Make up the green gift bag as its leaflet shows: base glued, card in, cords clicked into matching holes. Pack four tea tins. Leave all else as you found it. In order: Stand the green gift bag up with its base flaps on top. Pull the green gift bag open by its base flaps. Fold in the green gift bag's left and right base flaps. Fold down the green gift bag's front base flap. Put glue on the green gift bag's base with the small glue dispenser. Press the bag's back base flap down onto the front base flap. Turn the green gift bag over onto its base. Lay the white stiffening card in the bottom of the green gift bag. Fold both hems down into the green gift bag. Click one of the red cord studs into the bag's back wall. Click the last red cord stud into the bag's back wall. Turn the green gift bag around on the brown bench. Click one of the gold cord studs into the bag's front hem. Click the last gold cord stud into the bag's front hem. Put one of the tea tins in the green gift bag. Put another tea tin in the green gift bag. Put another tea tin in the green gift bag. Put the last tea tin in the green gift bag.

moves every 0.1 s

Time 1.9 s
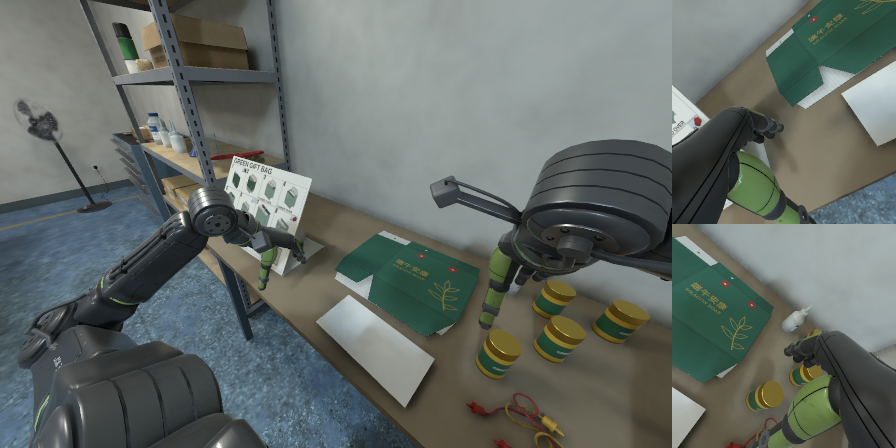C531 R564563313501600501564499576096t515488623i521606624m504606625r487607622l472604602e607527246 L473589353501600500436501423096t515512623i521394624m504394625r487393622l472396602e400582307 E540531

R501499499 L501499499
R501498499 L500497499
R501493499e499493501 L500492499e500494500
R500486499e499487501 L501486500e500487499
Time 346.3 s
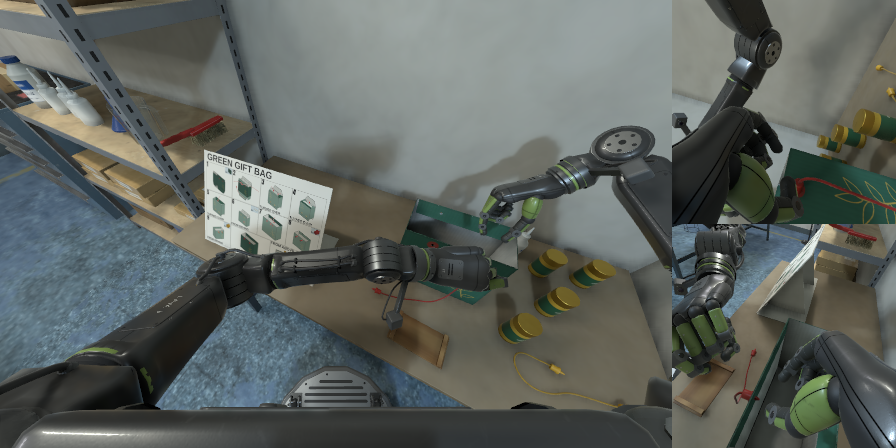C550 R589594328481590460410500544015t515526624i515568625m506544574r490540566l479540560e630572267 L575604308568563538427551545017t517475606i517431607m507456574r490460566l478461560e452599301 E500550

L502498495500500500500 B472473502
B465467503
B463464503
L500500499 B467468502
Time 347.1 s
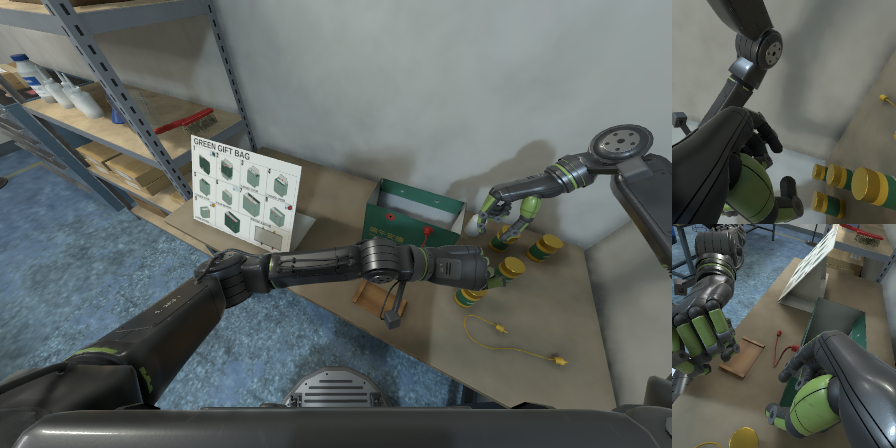C550 R588594329480590461410500544015t515526624i515568625m506544574r490540566l479540560e627572270 L573604309567563538427551545017t517475606i517431607m507456574r490460566l478461560e448599304 E500550

hold
hold
hold
hold
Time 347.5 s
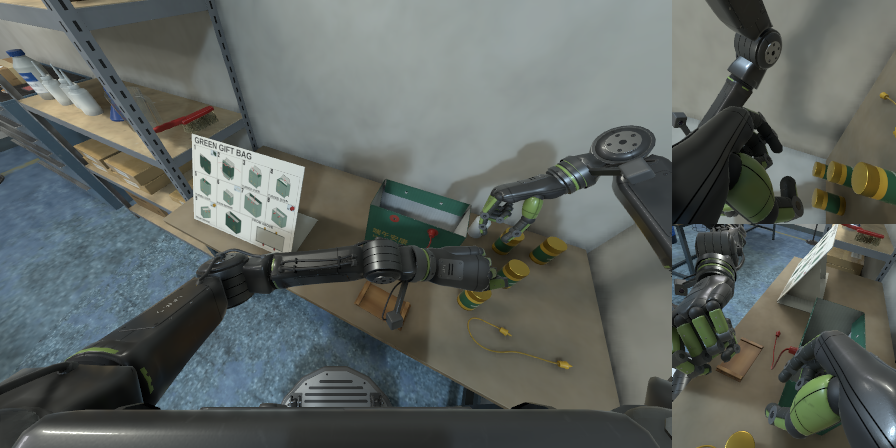C550 R589594328480590460410500544015t515526624i515568625m506544574r490540566l479540560e629572267 L575604308568563538427551545017t517475606i517431607m507456574r490460566l478461560e451599302 E500550

hold
hold
hold
hold
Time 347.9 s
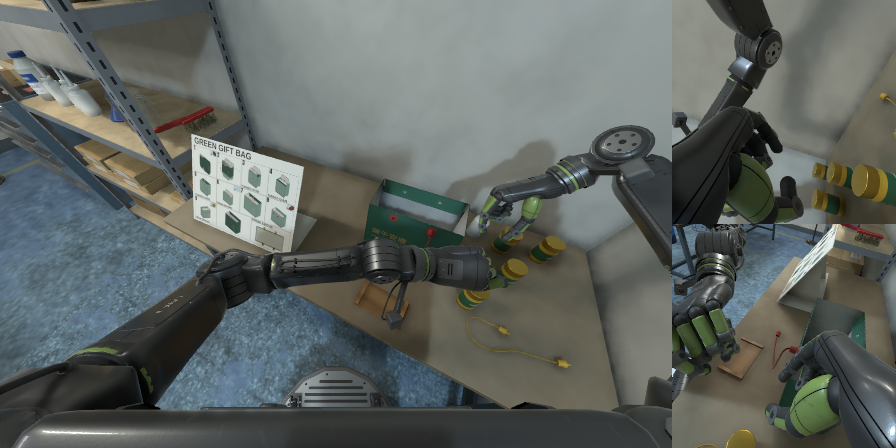C550 R589594328480590461410500544015t515526624i515568625m506544574r490540566l479540560e629572268 L575604309568563538427551545017t517475606i517431607m507456574r490460566l478461560e451599302 E500550

L489499505500496501500
L479498512500491503500
L476498513499487505500
L478498511499485505500
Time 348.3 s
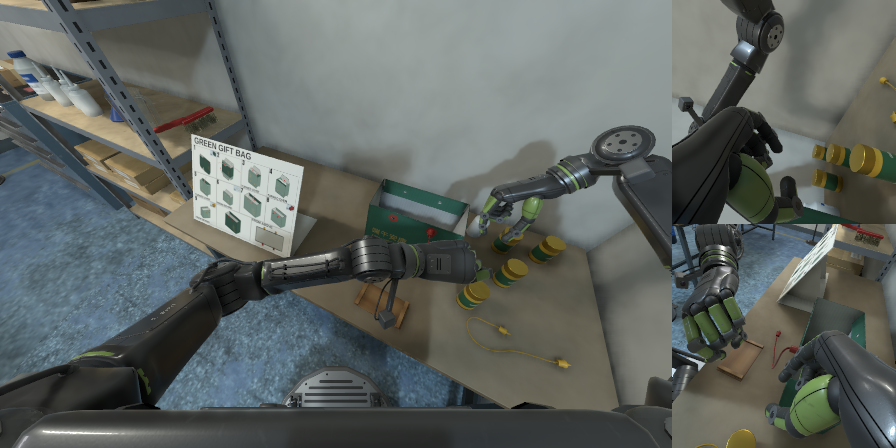C550 R589594328480590461410500544015t515526624i515568625m506544574r490540566l479540560e629572268 L567604313560566545420548536017t517475606i517431607m507456574r490460566l478461560e447604298 E500550

L477498512499483505500
L475498513499483506500
L473498514499483506500
L472499515499483506500
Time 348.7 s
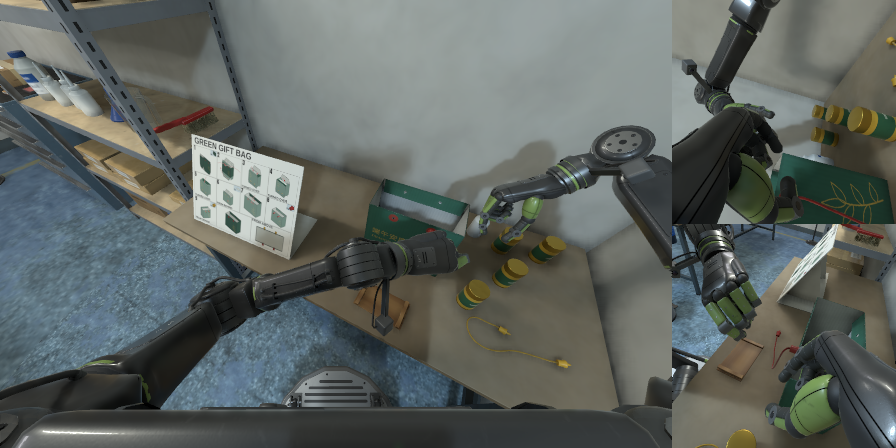C550 R589594328480590461410500544015t515526624i515568625m506544574r490540566l479540560e629572268 L556604320541572556410542513017t517475606i517431607m507456574r490460566l478461560e446610292 E500550

L472499515499483506500
L473498514499483506500
L472498515499483506500
L473498515499484506500
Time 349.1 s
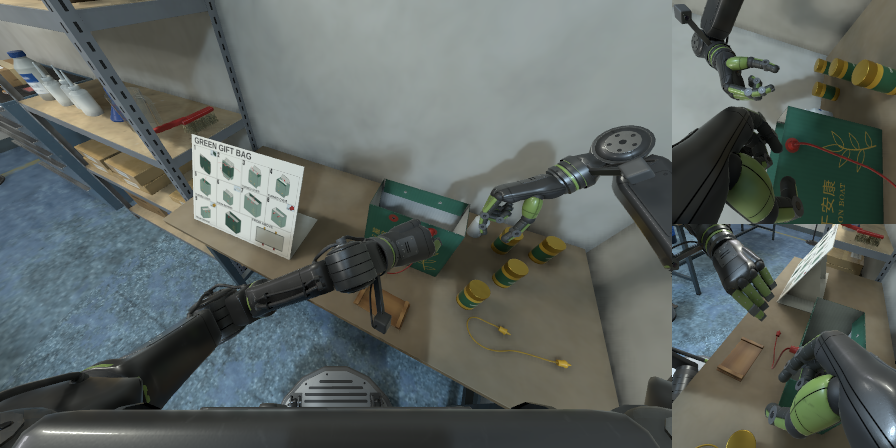C550 R589594328480590461410500544015t515526624i515568625m506544574r490540566l479540560e629572268 L543604327519576563407534488017t517475606i517431607m507456574r490460566l478461560e446612289 E500550

L473499515499484506500
L472499515499483506500
L473499515499483506500
L474499515499483506500
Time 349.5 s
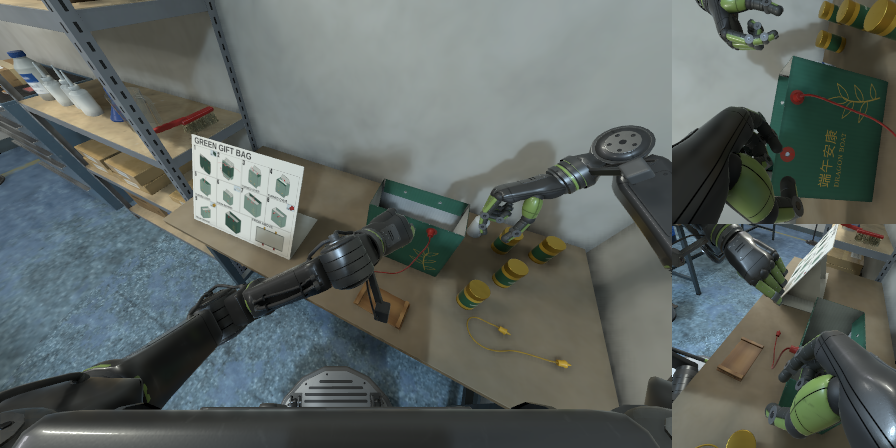C550 R589594328480590461410500544015t515526624i515568625m506544574r490540566l479540560e629572268 L530604334497578563410525465017t517475606i517431607m507456574r490460566l478461560e447612289 E500550

L475501515499483506500
L477504513499484506500
L480508511499484506500
L483512510499483506500
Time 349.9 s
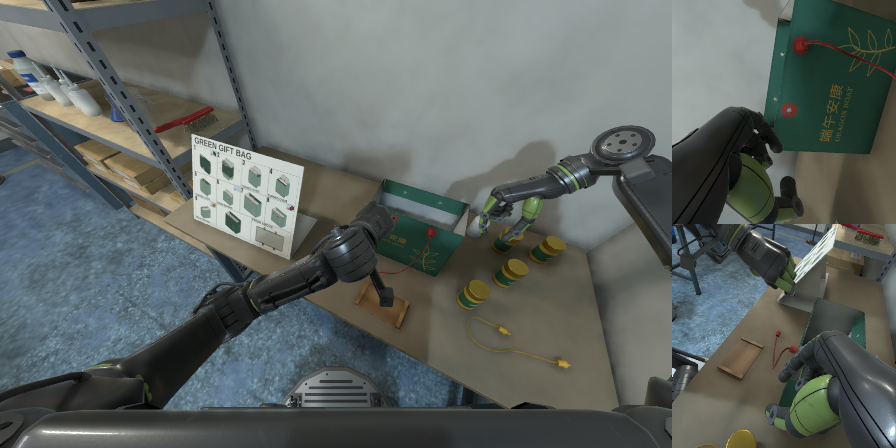C550 R589594328480590461410500544015t515526624i515568625m506544574r490540566l479540560e629572268 L520607340474578558420516442017t517475606i517431607m507456574r490460566l478461560e449612290 E500550

L486519509499483506500
L488524508499484506500
L491530506499484506500
L495536503499484506500e511500499
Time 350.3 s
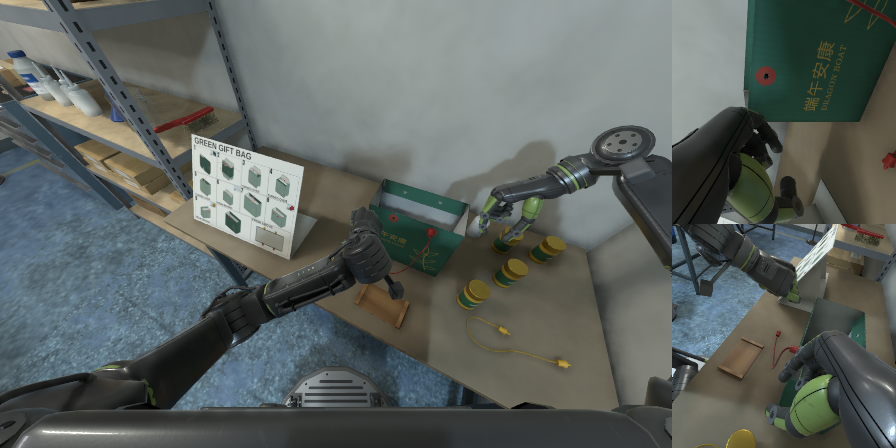C550 R589594328480590461410500544015t515526624i515568625m506544574r490540566l479540560e629572268 L514618344454575547436508423017t517475606i517431607m507456574r490460566l478461560e453613288 E500550

L499541501499484506500e510493508
L500543502499484506500e513488512
L501543501499484505500e518487512
L500540501499485504500e521488509
